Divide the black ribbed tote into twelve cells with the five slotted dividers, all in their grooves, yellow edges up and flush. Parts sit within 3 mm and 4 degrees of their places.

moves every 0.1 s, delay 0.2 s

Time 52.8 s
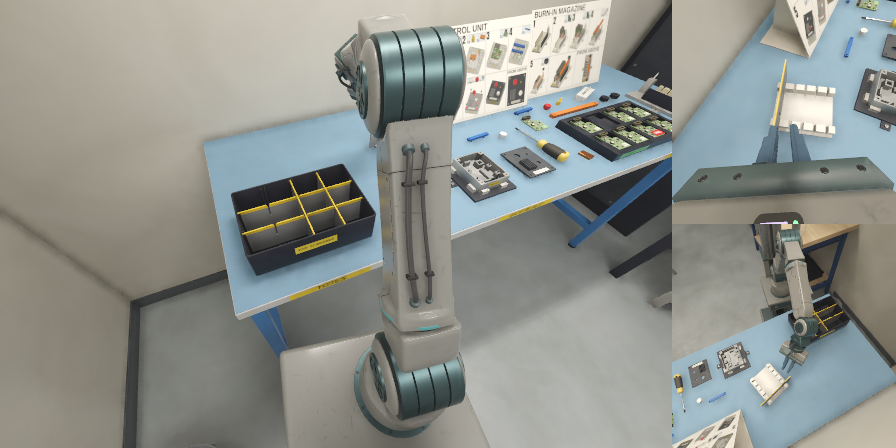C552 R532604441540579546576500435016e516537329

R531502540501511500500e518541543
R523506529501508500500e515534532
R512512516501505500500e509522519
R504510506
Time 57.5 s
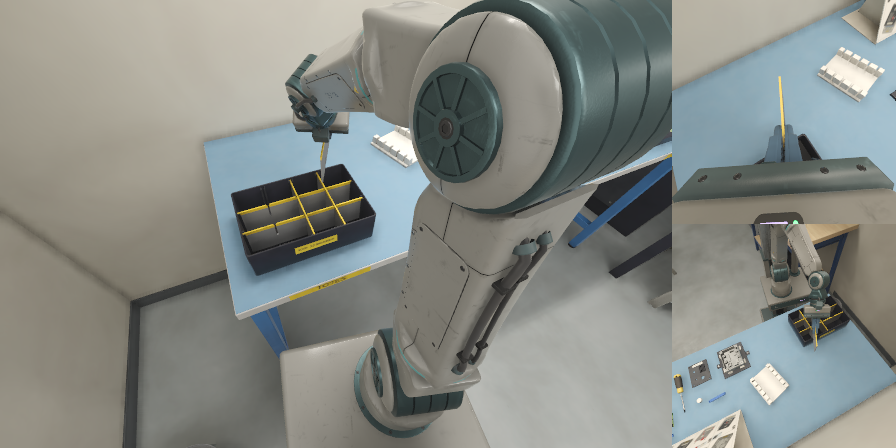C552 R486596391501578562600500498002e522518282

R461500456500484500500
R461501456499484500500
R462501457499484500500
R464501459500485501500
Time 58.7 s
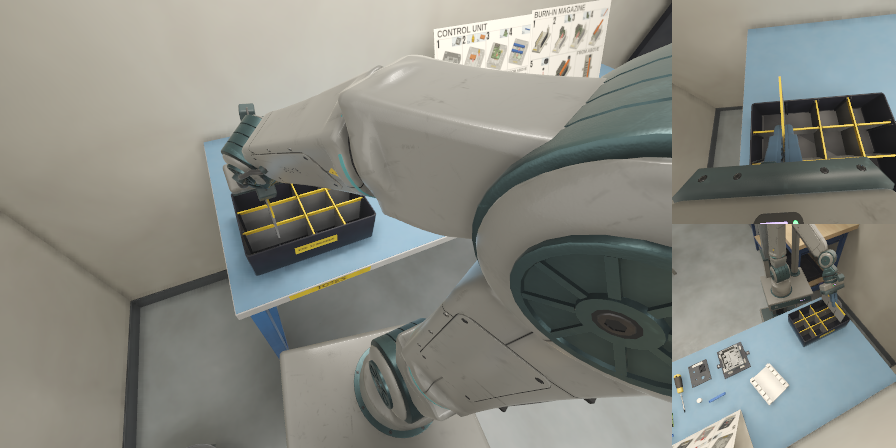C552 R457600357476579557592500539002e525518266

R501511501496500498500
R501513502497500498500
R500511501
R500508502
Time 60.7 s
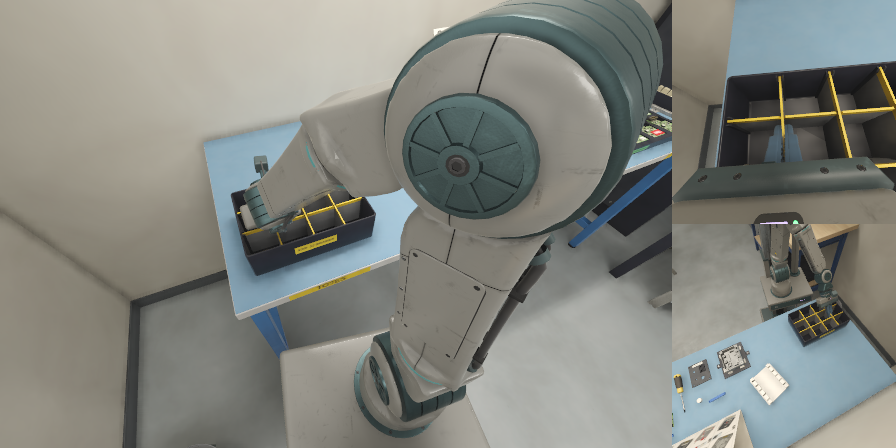C552 R457626358476578557592500539002e518518283

R499504500500500500500
hold
hold
R499504500500500500514
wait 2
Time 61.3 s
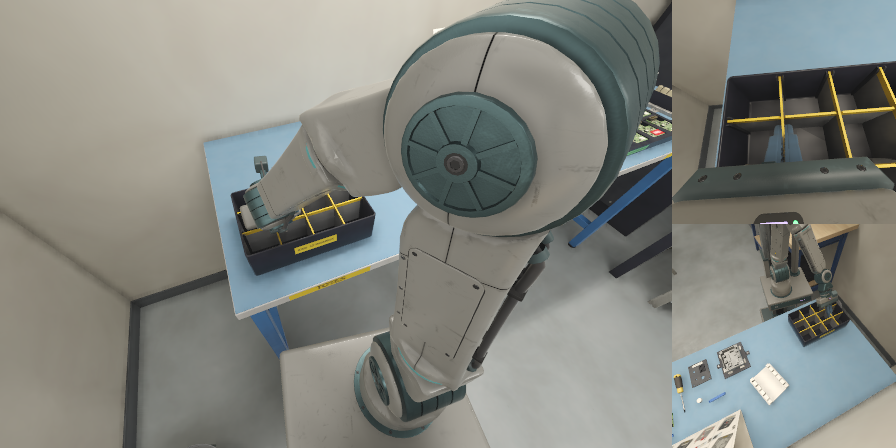C552 R457626357476579557592500539017e518518284

R501498500
R501497500
R501490500
R501480500
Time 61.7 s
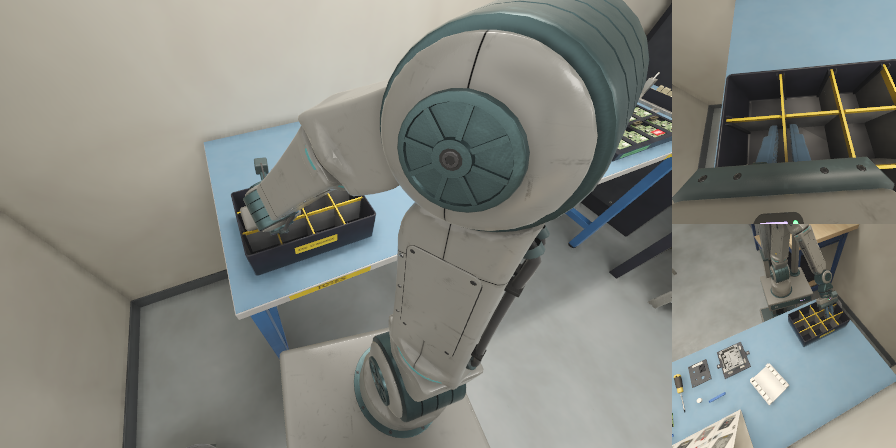C552 R457627357476578557592500539016e518518283

R501470499
R501464498500500500510
R504461490
R508460479500500499510
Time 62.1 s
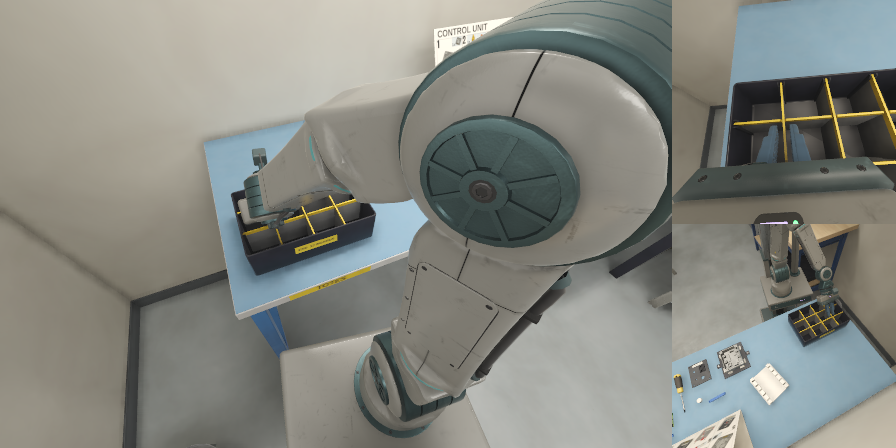C552 R458616357476578558592500539027e521518274

R511463471e530504458
R513467469500500500504e536506466
R511475474e534506477
R509483481e526505488
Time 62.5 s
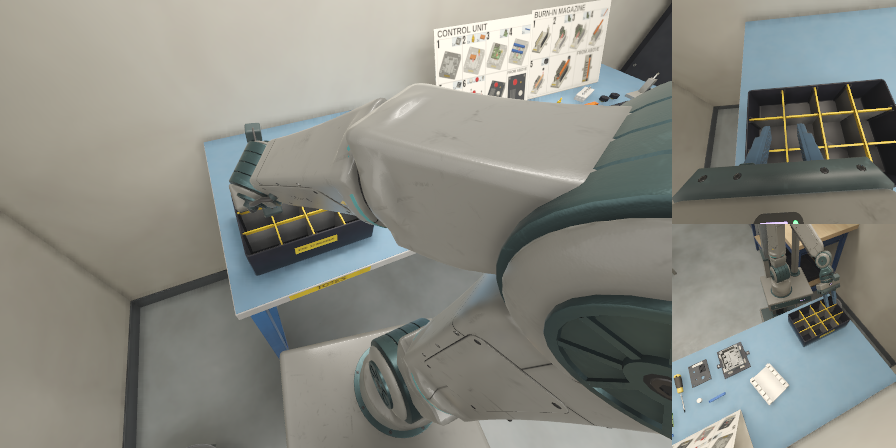C552 R462600347476578558592500539041e533519257

R505491489e516503496
Re507501499
hold
hold
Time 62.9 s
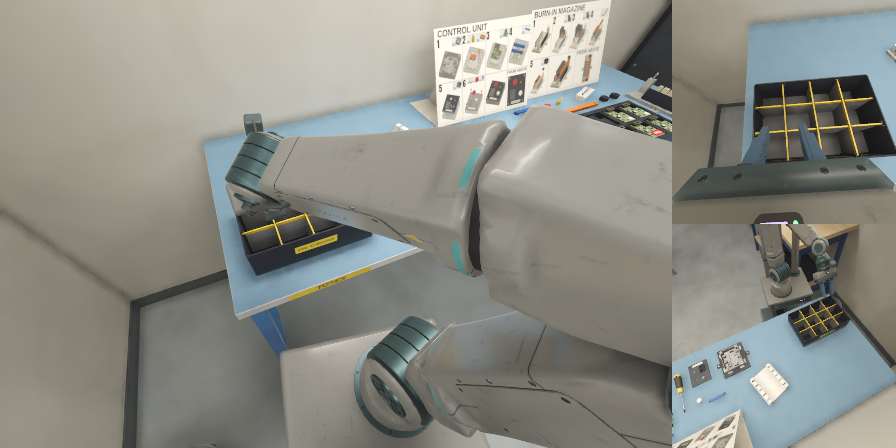C552 R464595341476578558592500539041e540521253

hold
hold
hold
hold
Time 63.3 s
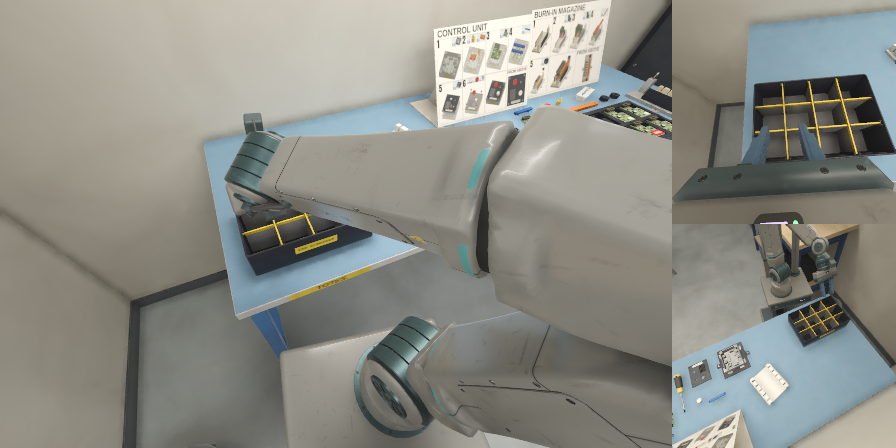C552 R464595341476578558592500539041e540521253

hold
hold
hold
hold
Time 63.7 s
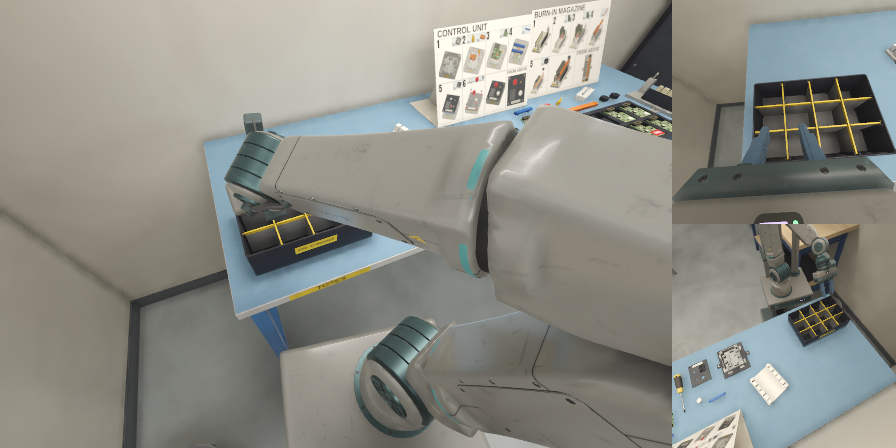C552 R464595341476578558592500539041e540521253

hold
hold
hold
hold
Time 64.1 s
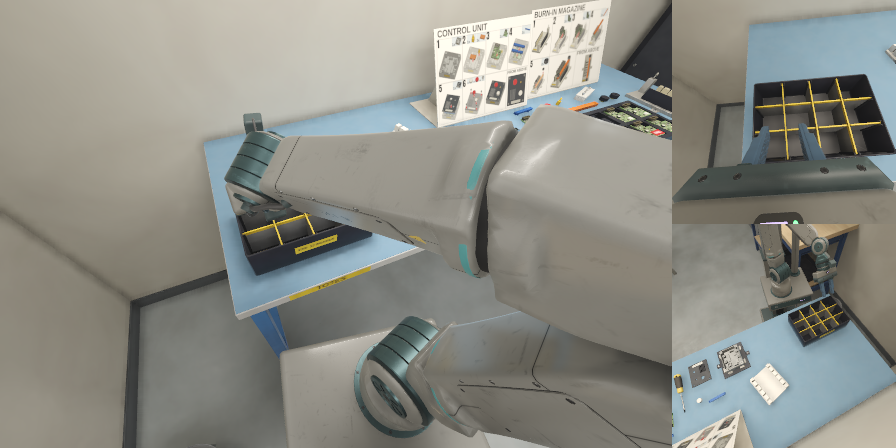C552 R464595341476578558592500539041e540521253

done
